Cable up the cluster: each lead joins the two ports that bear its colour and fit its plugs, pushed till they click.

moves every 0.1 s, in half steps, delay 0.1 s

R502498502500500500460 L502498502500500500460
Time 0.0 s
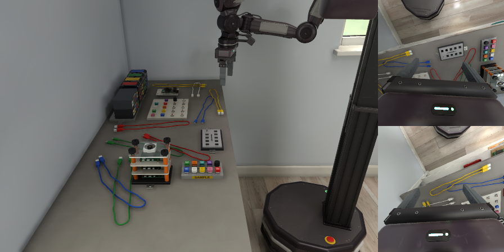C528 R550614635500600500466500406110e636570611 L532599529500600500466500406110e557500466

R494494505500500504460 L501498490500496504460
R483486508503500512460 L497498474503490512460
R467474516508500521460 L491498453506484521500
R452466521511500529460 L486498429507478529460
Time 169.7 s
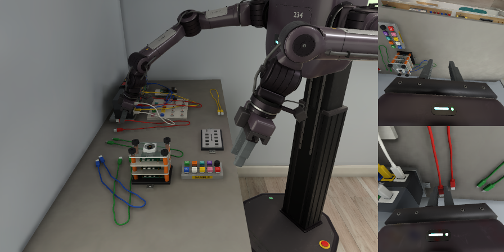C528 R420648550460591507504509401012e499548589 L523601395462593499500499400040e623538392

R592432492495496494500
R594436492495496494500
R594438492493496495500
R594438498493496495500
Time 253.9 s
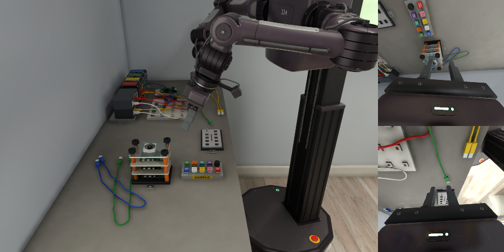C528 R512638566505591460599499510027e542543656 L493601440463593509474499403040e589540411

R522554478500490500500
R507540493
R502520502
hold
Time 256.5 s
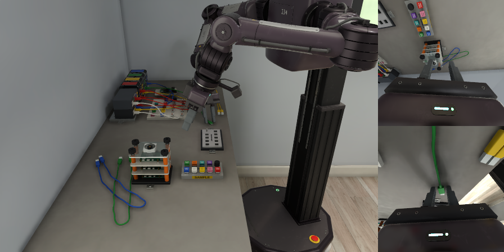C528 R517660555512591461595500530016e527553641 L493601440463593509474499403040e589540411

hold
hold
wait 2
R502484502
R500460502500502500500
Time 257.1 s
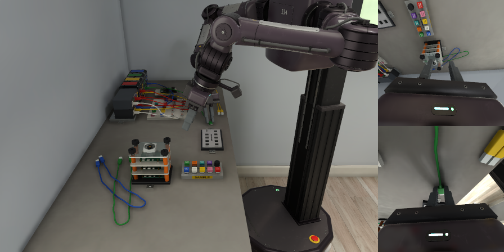C528 R518659555513591461595500530014e527553641 L493601440463593509474499403040e589540411

R492428505498512500500
R485408512496524498500
R476396517494532499500
R472392517492536499500e549466545
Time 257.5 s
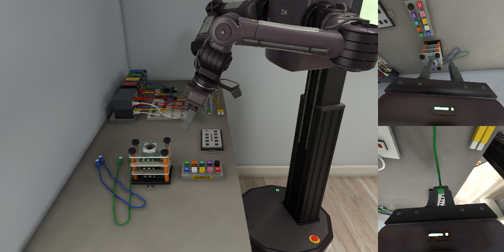C528 R514640557506590457599500514014e535546651 L493601440463593509474499403040e589540411

R468392520490538499500e551468543
R464394522490538499500
R461398526490538499500
R457400531490538501500
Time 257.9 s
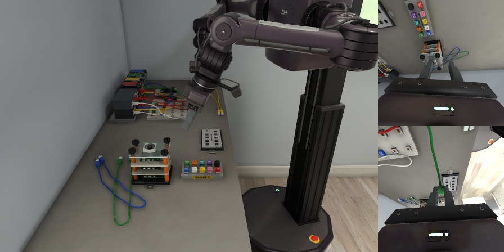C528 R506616562492587451599500485014e548540660 L493601440463593509474499403040e589540411

R454404535488538503500
R448408540487538505500
R446414544487536505500
R443416546487536505500
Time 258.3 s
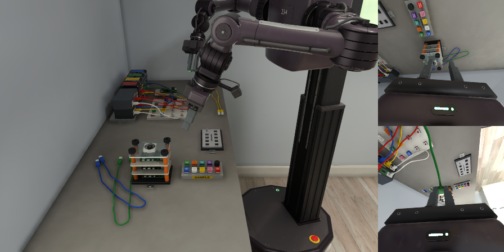C528 R496598570477582447592500460014e557540664 L493601440463593509474499403040e589540411

R439418549487538507500
R435424551489542509500
R430438556491548509500
R424458563493556509500
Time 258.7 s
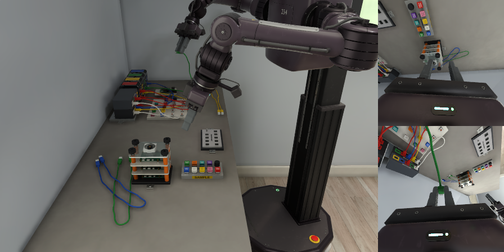C528 R479579583453574452571500430014e565541666 L493601440463593509474499403040e589540411

R421492565496562504500
R420526563500566500500
R427558552504560496500
R436580539505550489500
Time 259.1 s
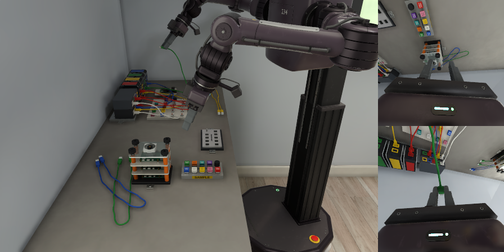C528 R462584596437574478532499405014e558539664 L493601440463593509474499403040e589540411

R446594526505540487500e424490466
R455602515504530485500e425490462
R460604506504520483500
R466608500502512482500
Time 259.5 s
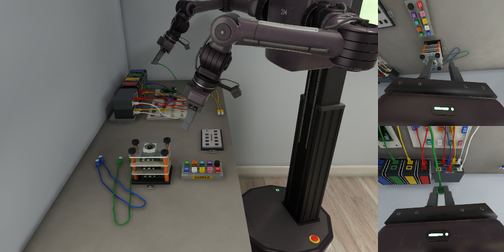C528 R450605600442582495508500400014e542538656 L493601440463593509474499403040e589540411

R468608497502510482500
R468610497502510482500
R469610495500508482500e435524439
R469606495500508484500
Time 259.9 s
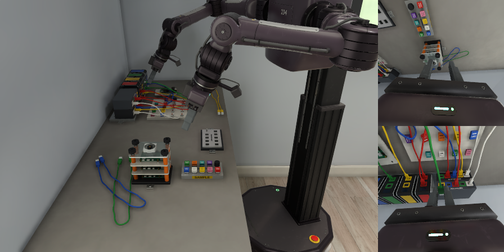C528 R443627600453588500500500400014e532541648 L493601440463593509474499403040e589540411

R474600497501506490500
R480594498499502494500
R486570500
R492544501
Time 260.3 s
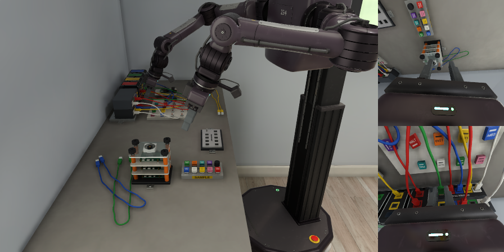C528 R437648599460592501496500400014e522549636 L493601440463593509474499403040e589540411

R498522500
hold
R504498500
hold
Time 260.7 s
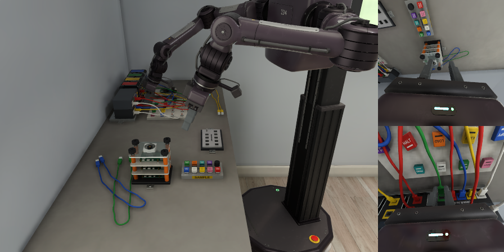C528 R436653599459591501497500400014e521553633 L493601440463593509474499403040e589540411

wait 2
R500496500
R496494500
R494492501500502500500
R494494501
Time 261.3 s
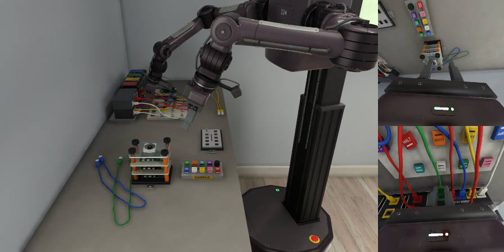C528 R435652600460591501497500400014e520552633 L493601440463593509474499403040e589540411

R492498501
R492500501
R492498501e490500483
R492498501e488498481
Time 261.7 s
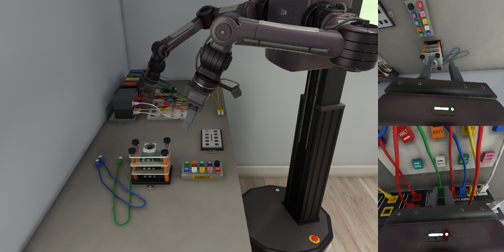C528 R433652599460591501496500400014e519553632 L493601440463593509474499403040e589540411

R488498501
R486498502
R484498502500500502500
R482498502
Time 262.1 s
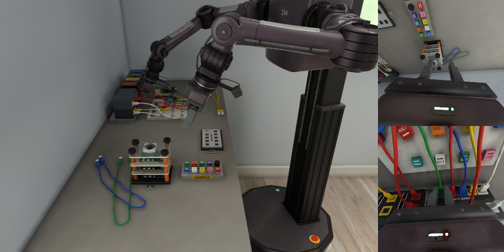C528 R432652600461592502496500400014e518552629 L494601440463593509474499403040e589540411

R478498502
R476498503
R476498503
R472498503
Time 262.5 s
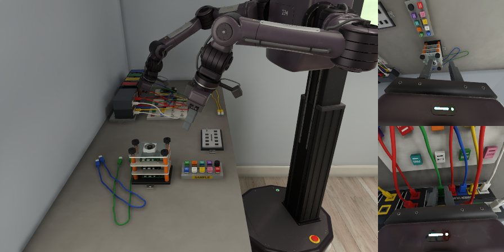C528 R431652600462592502497500400014e517553628 L494601440463593509474499403040e589540411

R468500503
R496504502500500500500
hold
hold
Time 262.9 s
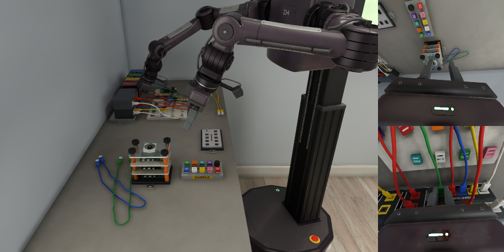C528 R431652600463593502497501400014e517553626 L494601439463593509474499403040e588540411

hold
hold
hold
R500502500
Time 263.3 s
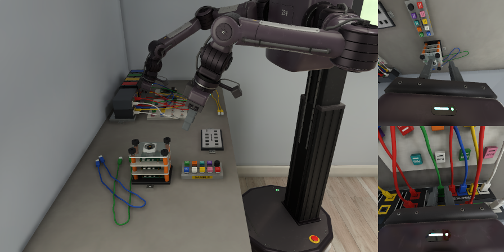C528 R431652600463593502497501400014e517553627 L493601440463593509474499403040e589540411

R504502502
hold
R506502501
hold
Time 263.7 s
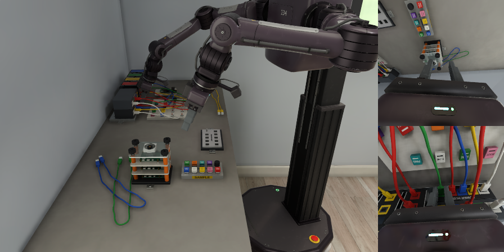C528 R431652600462592502497501400014e518553628 L493601440463593509474499403040e589540411

hold
R506502499500500498510
R506502499500500498505
hold
hold
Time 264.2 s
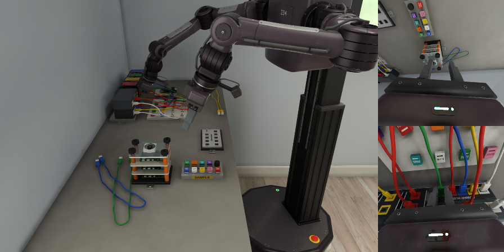C528 R431652600462593502496501400024e518553629 L493601440463593509474499403040e589540411

R508490497
R516470496
R530444495500492500500
R548422495498482500510
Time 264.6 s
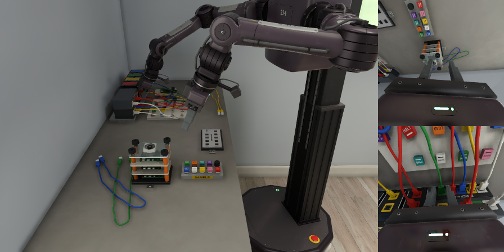C528 R433648599462593502497501400024e518551630 L493601440463593509474499403040e589540411

R566414497498470500500e543456566
R582420495500458502500e554458571
R596438492500450500503
R607460488500444500500
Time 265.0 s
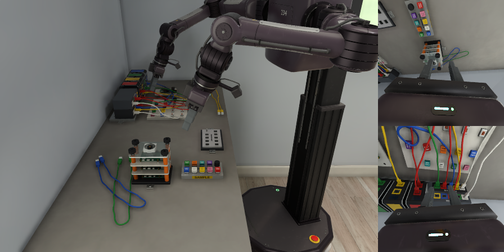C528 R449630598462592491523501403034e529542645 L493601440463593509474499403040e589540411

R615476487498442500500
R619488487498444500500
R619496487500446500500
R619500487500446500500
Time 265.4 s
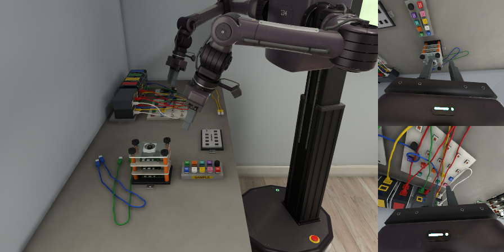C528 R474626595469592476561500421025e547541659 L493601440463593509474499403040e589540411

R617500487498446498500
R619502487498446498500
R619508487498446500500
R617514487498446500500
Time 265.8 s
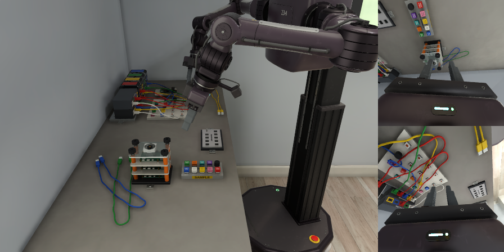C528 R499626592481592465588500452025e563543666 L493601440463593509474499403040e589540411

R613528488500450498500
R605546487500456498500e529504505 Le496500498
R591562488498462500500
R572574492498472500500
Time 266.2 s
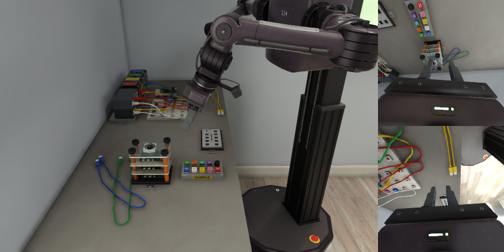C528 R526636589496591459600500490025e575544668 L493601440463593509474499403040e589540411

R546572497500482500500
R522556500
R506534501
R502514502
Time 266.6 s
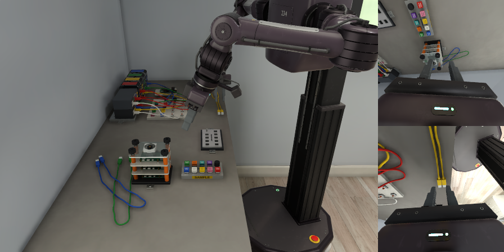C528 R532648588500591459600499498025e570544667 L493601440463593509474499403040e589540411

hold
R502498500
hold
hold
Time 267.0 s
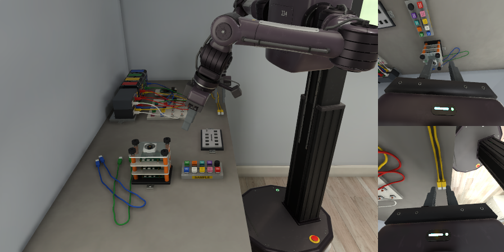C528 R532649588500591459600500498025e569544667 L493601440463593509474499403040e589540411

R493504489
R484512480500502500500
R479516474
R477518474500502500500e442506482
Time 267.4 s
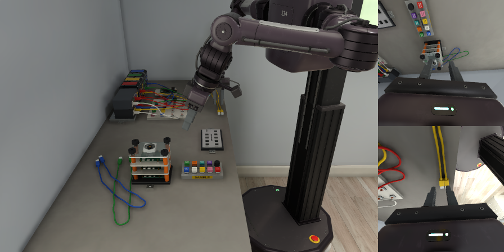C528 R528652585499591459600499497025e562546665 L493601440463593509474499403040e589540411

R484518480
R491518489502502502500
R498518496
R502516498
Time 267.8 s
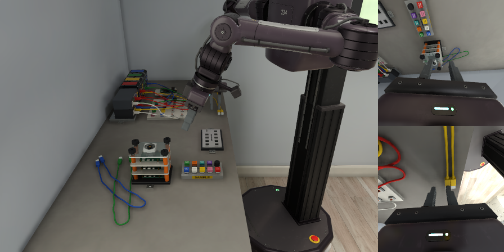C528 R525655581499592460600500496025e555546663 L493601440463593509474499403040e589540411

R502510500
R500506500
R490504499
R475504497
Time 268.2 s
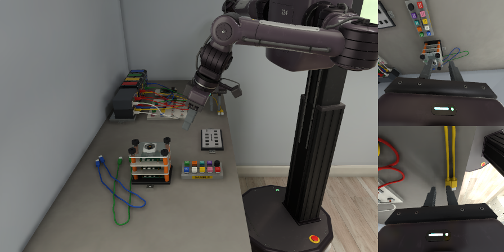C528 R525657581499592460600499496025e553547662 L493601440463593509474499403040e589540411

R467506495
R469504495
R480492500
R497478506
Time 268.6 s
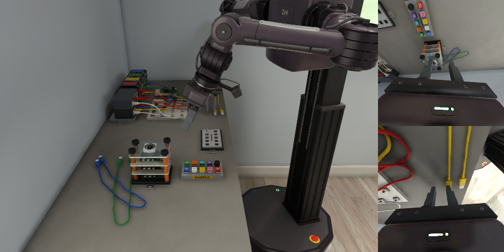C528 R519656580499592460600499496025e550547661 L493601440463593509474499403040e589540411

R514470519
R523470530
R523476530
R517484524
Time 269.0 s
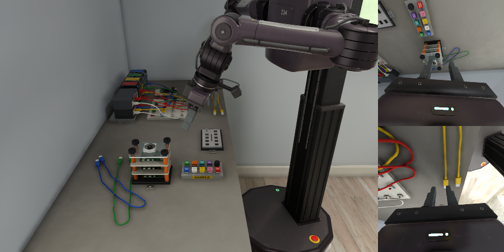C528 R522651585498592460600500496025e558545664 L493601440463593509474499403040e589540411

R507492511
hold
R502498500
hold
